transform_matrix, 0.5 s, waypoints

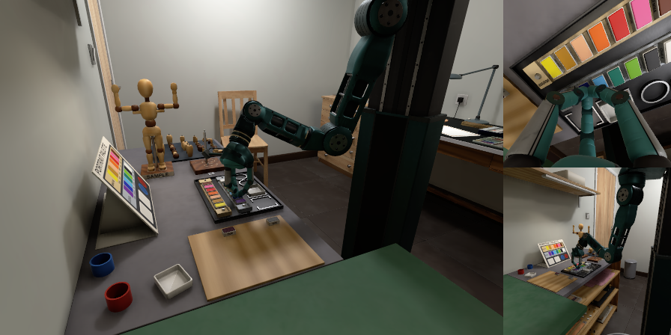R 434 -152 837, 2 -1 -100, -94 -35 -1, 0, tips 0 -5 152, 7 4 152, -7 4 152. Base. Camera 796 501 1215, -50 -78 -37, -84 54 -1
matrix: 0.346 -0.938 0.018 0.434 -0.938 -0.346 -0.007 -0.152 0.013 -0.014 -1.000 0.837; gripper: 0.000; thumb: 0.000 -0.005 0.152; index: 0.007 0.004 0.152; middle: -0.007 0.004 0.152
base: 0.000 0.000 0.000

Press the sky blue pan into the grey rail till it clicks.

matrix: 0.345 -0.939 0.000 0.429 -0.939 -0.345 -0.003 -0.179 0.003 0.001 -1.000 0.843; thumb: 0.000 0.004 0.148; index: -0.004 -0.002 0.145; middle: 0.005 -0.003 0.145
